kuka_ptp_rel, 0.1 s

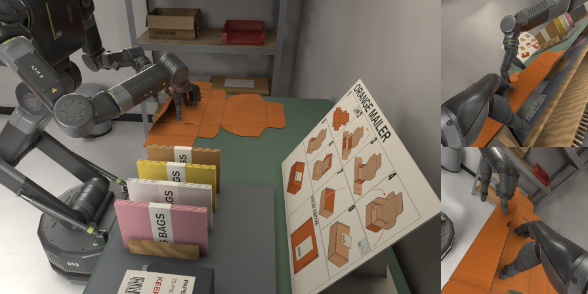R joints 48 23 -50 89 71 -74 -39, 463 -24 835, 1 2 -100, 9 100 2, 94, tips 16 -8 124, 21 101 125, 5 101 125, -12 102 122, -28 101 104. L joints -9 25 -23 130 21 -37 -1, 368 60 846, 43 -35 -83, -68 47 -56, 60, tips 15 9 124, 14 -89 128, 7 -44 75, -10 -40 66, -22 -39 59. Torso joints 292. Base. Camera 699 -1024 1370, -8 82 -56, 99 11 1

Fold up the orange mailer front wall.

R: PTP_REL {A1 -0.02, A2 0.02, A3 -0.01, A4 0.08, A5 -0.03, A6 0.00, A7 0.05}
R: GRIP(79.5)
L: PTP_REL {A1 -3.46, A2 0.36, A3 0.31, A4 1.58, A5 -1.15, A6 2.95, A7 -0.29}
L: GRIP(60.7)
L: SET_index({index_x 1.0, index_y -2.5, index_z -0.2})
